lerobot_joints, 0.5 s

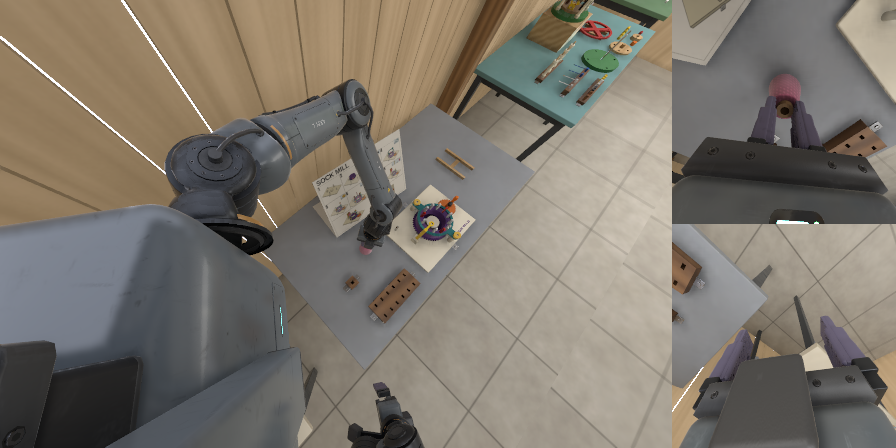R joints -29 7 -12 133 1 -103 13, 254 -197 220, 0 0 -100, 0 -100 0, 94. L joints 68 47 -124 98 -41 -20 19, 341 294 86, -1 0 -100, 89 -45 -1, 24. Torso joints 665. Base. Head 80 68. Camera 170 56 953, 6 37 -93, 98 -17 0
{"right_j1.pos": -28.7, "right_j2.pos": 7.0, "right_j3.pos": -12.0, "right_j4.pos": 132.5, "right_j5.pos": 1.3, "right_j6.pos": -103.0, "right_j7.pos": 12.6, "right_grip.pos": 100, "left_j1.pos": 68.3, "left_j2.pos": 47.1, "left_j3.pos": -124.2, "left_j4.pos": 97.6, "left_j5.pos": -41.3, "left_j6.pos": -20.2, "left_j7.pos": 19.5, "left_grip.pos": 25, "t1.pos": 665.5, "forward.pos": 0.0, "left.pos": 0.0, "turn_left.pos": 0.0, "pan.pos": 80.0, "tilt.pos": 68.1}

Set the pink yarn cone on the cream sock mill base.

{"right_j1.pos": -28.6, "right_j2.pos": 7.0, "right_j3.pos": -12.0, "right_j4.pos": 132.4, "right_j5.pos": 1.3, "right_j6.pos": -103.0, "right_j7.pos": 12.6, "right_grip.pos": 100, "left_j1.pos": 70.6, "left_j2.pos": 48.4, "left_j3.pos": -123.8, "left_j4.pos": 99.1, "left_j5.pos": -43.5, "left_j6.pos": -19.3, "left_j7.pos": 18.6, "left_grip.pos": 17, "t1.pos": 665.6, "forward.pos": 0.0, "left.pos": -0.1, "turn_left.pos": 0.0, "pan.pos": 80.0, "tilt.pos": 68.1}
